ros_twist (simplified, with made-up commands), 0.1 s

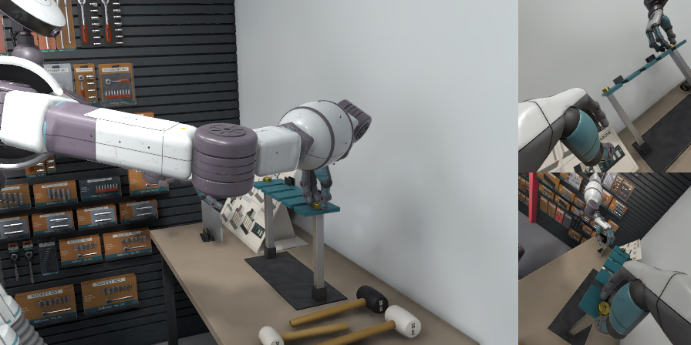R 767 -183 293, 0 0 -100, -6 100 0, 35, tips 21 30 153, 30 86 155, 5 85 155. L 645 257 204, 55 -15 -82, -80 21 -57, 34, tips 21 -31 153, 29 -85 154, 6 -85 154. Base. Camera 114 -1455 693, 35 91 -22, 93 -37 -4

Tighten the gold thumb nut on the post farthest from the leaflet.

right_twist: {linear: {x: 0.000, y: 0.000, z: 0.000}, angular: {x: 0.02, y: -0.03, z: 1.86}}
right_gripper: {position: 0.036}
right_thumb: {thumb_x: 0.000, thumb_y: 0.000, thumb_z: 0.000}
right_index: {index_x: 0.000, index_y: 0.000, index_z: 0.000}
right_middle: {middle_x: 0.000, middle_y: 0.000, middle_z: 0.000}
left_twist: {linear: {x: 0.000, y: 0.000, z: 0.000}, angular: {x: 0.00, y: 0.00, z: 0.00}}
left_gripper: {position: 0.034}
left_thumb: {thumb_x: 0.000, thumb_y: 0.000, thumb_z: 0.000}
left_index: {index_x: 0.000, index_y: 0.000, index_z: 0.000}
left_middle: {middle_x: 0.000, middle_y: 0.000, middle_z: 0.000}
cmd_vel: {linear: {x: 0.000, y: 0.000}, angular: {z: 0.00}}
